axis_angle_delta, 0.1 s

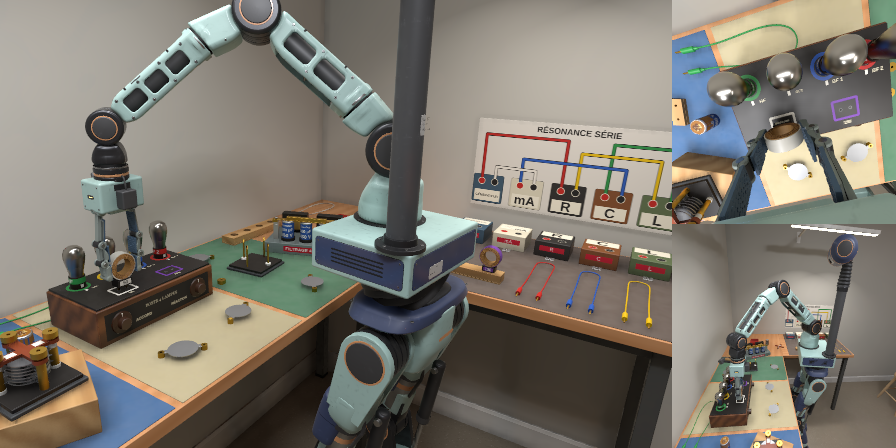R 426 380 139, 1 1 -100, 13 -99 -1, 54. Base. Camera -499 839 536, 59 -75 -30, -78 -63 3

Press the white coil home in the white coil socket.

position: 0.0 0.0 -0.5; rotation: -0.89 0.46 -0.06 0.1; gripper: 4.2
